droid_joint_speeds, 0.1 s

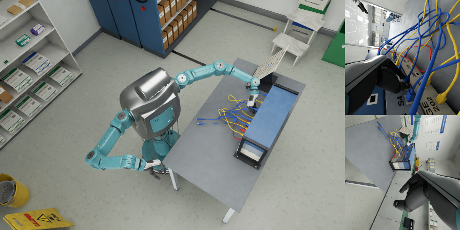R joints 100 70 -63 108 108 -64 -62, 515 -270 1190, 65 0 -76, 1 100 1, 14, tips 15 26 124, 15 68 126, 6 44 74. L joints 77 80 -86 55 150 -63 -134, 494 588 936, 56 9 -83, -23 97 -5, 2, tips 15 -36 124, 16 -59 127, 7 -45 62. Torso joints 299. Base. Camera 954 -394 2526, -45 27 -85, 62 78 -9

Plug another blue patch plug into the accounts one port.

[0.00, 0.01, 0.00, 0.01, 0.01, 0.00, 0.00, 0.85, 0.000, 0.000, 0.000, 0.000, 0.000, 0.000, 0.000, 0.000, 0.000, -0.03, 0.11, 0.00, 0.19, 0.01, 0.08, 0.02, 1.00, 0.000, 0.000, 0.000, 0.000, 0.000, 0.000, 0.000, 0.000, 0.000, 0.000, 0.000, 0.000, 0.00]
